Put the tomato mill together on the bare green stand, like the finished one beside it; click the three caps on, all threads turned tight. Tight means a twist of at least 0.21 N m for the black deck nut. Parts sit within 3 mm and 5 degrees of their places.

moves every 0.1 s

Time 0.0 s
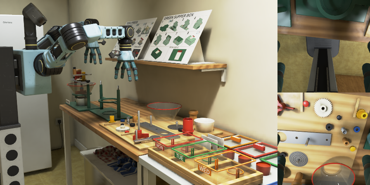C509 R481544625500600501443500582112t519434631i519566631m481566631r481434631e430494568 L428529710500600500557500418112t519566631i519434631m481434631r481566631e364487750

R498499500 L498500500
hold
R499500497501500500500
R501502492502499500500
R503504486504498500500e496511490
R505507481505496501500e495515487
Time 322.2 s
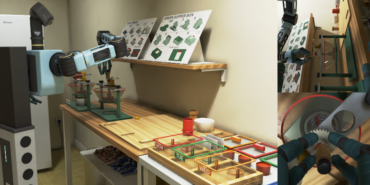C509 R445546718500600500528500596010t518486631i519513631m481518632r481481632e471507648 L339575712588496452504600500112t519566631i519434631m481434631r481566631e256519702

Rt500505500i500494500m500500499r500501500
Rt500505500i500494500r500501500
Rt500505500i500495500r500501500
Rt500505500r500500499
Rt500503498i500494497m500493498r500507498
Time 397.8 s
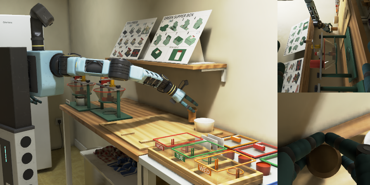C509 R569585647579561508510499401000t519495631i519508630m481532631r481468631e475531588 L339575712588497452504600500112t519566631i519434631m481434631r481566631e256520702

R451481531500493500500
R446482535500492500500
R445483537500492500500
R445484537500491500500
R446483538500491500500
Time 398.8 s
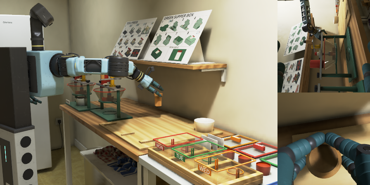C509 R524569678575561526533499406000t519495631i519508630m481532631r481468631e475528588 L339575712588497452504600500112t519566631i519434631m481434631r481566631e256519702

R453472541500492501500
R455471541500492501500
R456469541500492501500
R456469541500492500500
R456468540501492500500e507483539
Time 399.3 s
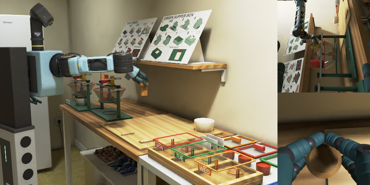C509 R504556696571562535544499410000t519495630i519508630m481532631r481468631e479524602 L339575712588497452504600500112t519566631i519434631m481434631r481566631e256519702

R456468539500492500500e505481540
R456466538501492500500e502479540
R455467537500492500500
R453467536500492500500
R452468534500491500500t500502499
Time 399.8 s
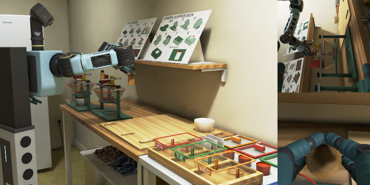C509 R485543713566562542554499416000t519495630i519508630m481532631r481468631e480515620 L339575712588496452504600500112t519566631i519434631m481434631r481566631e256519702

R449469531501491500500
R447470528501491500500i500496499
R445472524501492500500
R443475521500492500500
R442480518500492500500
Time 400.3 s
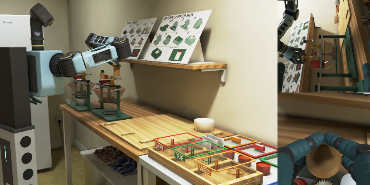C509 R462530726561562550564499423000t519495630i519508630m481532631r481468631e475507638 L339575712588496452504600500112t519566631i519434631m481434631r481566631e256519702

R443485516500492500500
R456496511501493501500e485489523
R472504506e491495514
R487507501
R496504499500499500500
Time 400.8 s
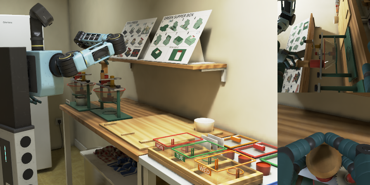C509 R444528731556562556571500429000t519495630i519508630m481532631r481468631e469503648 L339575712588496452504600500112t519566631i519434631m481434631r481566631e256519702

hold
hold
hold
hold
hold
R501500497
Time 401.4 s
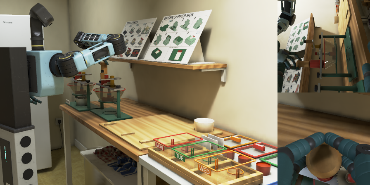C509 R444529731556562556571500429000t519495630i519508630m481532631r481468631e469503648 L339575712588496452504600500112t519566631i519434631m481434631r481566631e256519702

R501500496
hold
hold
hold
hold
hold
hold
hold
hold
hold
hold
hold
hold
hold
hold
hold
hold
Ri500497498
hold
hold
Ri500497499
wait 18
Ri500496499
hold
hold
hold
hold
R501501498501500501500
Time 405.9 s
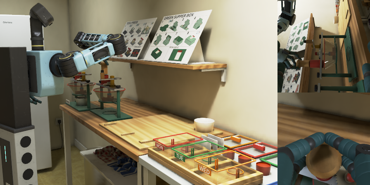C509 R444529730556562556571500429000t519495630i519508630m481532631r481468631e469503648 L339575712588496452504600500112t519566631i519434631m481434631r481566631e256519702

R501502498
hold
R500501498
R500502498
R499503498
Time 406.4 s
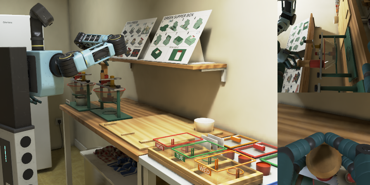C509 R444530730555562556571501429000t519495630i519508630m481532631r481468631e470504647 L339575712588496452504600500112t519566631i519434631m481434631r481566631e256519702

R500504498
R500504498
R500503498
hold
hold
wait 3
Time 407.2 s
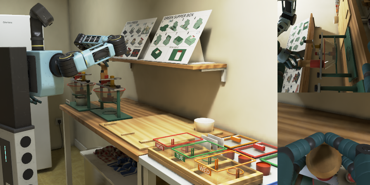C509 R444532730555562556571501429000t519495630i519508630m481532631r481468631e470505647 L339575712588496452504600500112t519566631i519434631m481434631r481566631e256519702

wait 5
Ri500497498
hold
hold
R500506498i500497499
R500514498
R500522498
R500525498
R500525498
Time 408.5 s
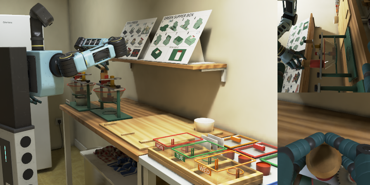C509 R444538730555562556571501429000t519495630i519508630m481532631r481468631e470507648 L339575712588496452504600500112t519566631i519434631m481434631r481566631e256519702

R500522498
R500517498
R500512498t500501500i500497499
R500507498t500493502i500505501m500497500r500503500
Rt500477502i500521502m500503500r500497500
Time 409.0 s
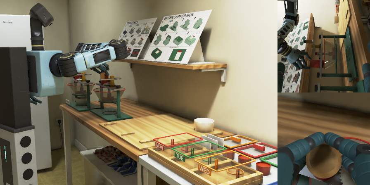C509 R444545730555562556571501429000t519493631i519508630m481532631r481468631e471510649 L339575712588496452504600500112t519566631i519434631m481434631r481566631e256519702

Rt500468501i500531501m500507500r500494500
Rt500473499i500527500m500507500r500493500
Rt500485499r500495500
Rt500495499i500507499
Rm500501500r500499500
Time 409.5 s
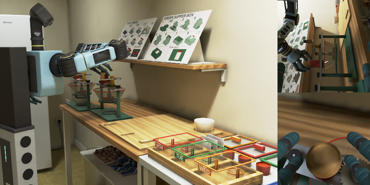C509 R444546730555562556571501429063t519460631i519539632m481539631r481461631e471510649 L339575712588496452504600500112t519566631i519434631m481434631r481566631e256519702

hold
Rt500501500i500499500
Ri500499500
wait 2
R501489498
R503480495500500501500
R512476485498500503500
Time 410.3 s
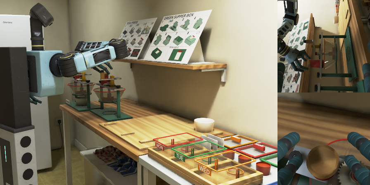C509 R445542730555562556571501429062t519461631i519539631m481539631r481461631e471509648 L339575712588496452504600500112t519566631i519434631m481434631r481566631e256519702

R522480473495500506500
R533488460492500508500
R540494452490500509500
R544499448489500510500
R545501447489501511500
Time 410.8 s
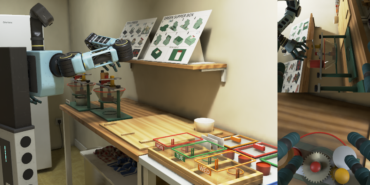C509 R460538712546575548571501430062t519461631i519539631m481539631r481461631e478511628 L339575712588496452504600500112t519566631i519434631m481434631r481566631e256519702

R544505448488501511500
R543510448488501511500
R542516449488500511500
R542522450488500512500
R540527453488500511500
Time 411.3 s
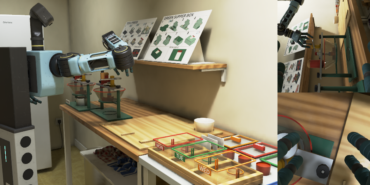C509 R478544690532589534571501430062t519461631i519539631m481539631r481461631e479518603 L339575712588496452504600500112t519566631i519434631m481434631r481566631e256519702

R538533455488501511500
R536538458488501511500
R534541459488501511500
R533543461489500511500
R533544461489500510500
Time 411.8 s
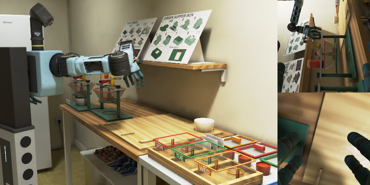C509 R494561672516597518571501429062t519461631i519539631m481539631r481461631e476524589 L339575712588497452504600500112t519566631i519434631m481434631r481566631e256519702

R533544461489500510500
R532545462489500510500t500494500i500506500m500506500r500494500
R530545469492499510500t500482500i500518500m500518500r500482500
R526545480496498510500t500474500i500526500m500526500r500474500
R515537506509494509500
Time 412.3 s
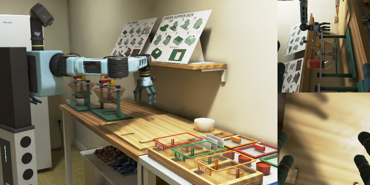C509 R507581659500600506572504430102t519440632i519558632m481558632r481442632e474528586 L339575712588497452504600500112t519566631i519434631m481434631r481566631e256519702

R503528532523491507500
R496517553535491504500
R495509561541494501500
R501500562544499498500
R509494558545504495500
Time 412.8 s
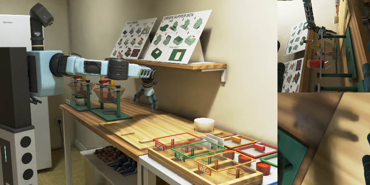C509 R507587683493584554577539449112t519434631i519566631m481566631r481434631e474531586 L339575712588497452504600500112t519566631i519434631m481434631r481566631e256519702

R521488549543511491500
R532486538540518488500e499503496
R544487521535525485500
R550489507529529484500
R541492497521525487500e501493501 Le501500500
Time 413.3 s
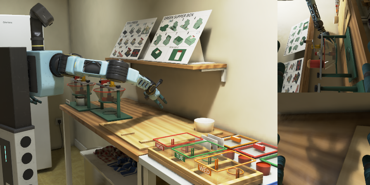C509 R524583695528545585571550450112t519434631i519566631m481566631r481434631e473533585 L339575712588497452504600500112t519566631i519434631m481434631r481566631e256519702

R529494492513519490500e502487503 Le500500499
R521496489507514493500e503487502
R520500487504513494500
R519502487503512495500
R519502487503513495500
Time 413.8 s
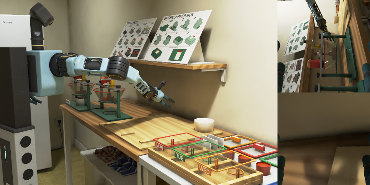C509 R534582690549532581564549441112t519434631i519566631m481566631r481434631e474529586 L339575712588497452504600500112t519566631i519434631m481434631r481566631e256519702

R525504478502518493500
R532507466501525490500e498507500
R535511454498529490500
R533513446495531490500
R528513442493531491500
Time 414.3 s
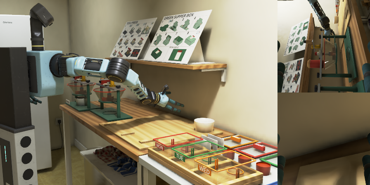C509 R549585673579525556544540420112t519434631i519566631m481566631r481434631e474531586 L339574712588497452504600500112t519566631i519434631m481434631r481566631e256519702

R522515440491531492500
R516515439489530493500
R511515438487529494500
R506514437486528495500
R501513436485528496500
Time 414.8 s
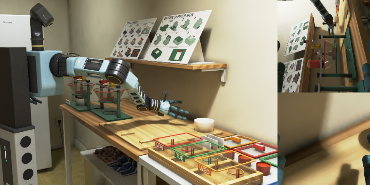C509 R555592646596522514509522403112t519434631i519566631m481566631r481434631e473533585 L339575712588497452504600500112t519566631i519434631m481434631r481566631e256519702

R496512437484527498500
R493511439483526499500
R493508450486522499500
R494506462489517499500
R496503478494510499500
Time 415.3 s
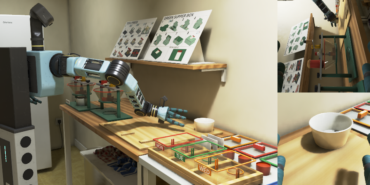C509 R553596623595520477477501403112t519434631i519566631m481566631r481434631e473534585 L339575712588497452504600500112t519566631i519434631m481434631r481566631e256519702

hold
hold
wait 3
R499499501
R499499502
hold
